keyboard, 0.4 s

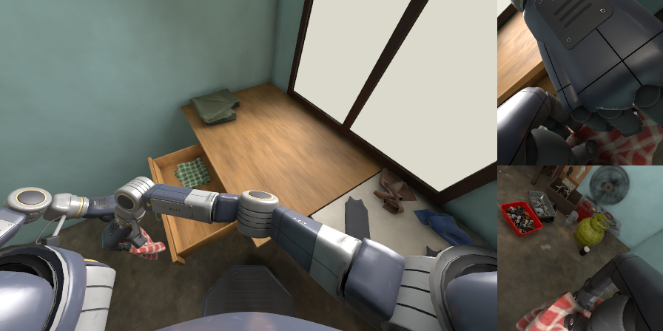R -366 573 128, 0 100 0, -86 0 -50, 0, tips 17 37 124, 22 53 126, 8 52 126, -13 47 122, -27 49 109. L -416 574 209, 0 100 0, -87 0 -50, 0, tips 24 -44 122, 24 -57 127, 5 -44 121, -11 -43 56, -22 -42 51. Base. Head 0 52. Camera 1407, 0 79 62, 100 0 0

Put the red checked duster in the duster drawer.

R> d14 f27 w7 k1 j1 x1 L> d13 f27 w8 k1 j1
